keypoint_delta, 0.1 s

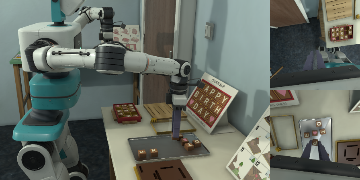R 166 502 956, 0 100 0, -2 0 -100, 26. L -142 344 1454, 0 100 0, 20 0 -98, 14. Base. Camera 562, 0 33 95, 100 -2 0

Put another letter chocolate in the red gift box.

R490493516508500496493500506 L500500500500500501500500501 B500500500
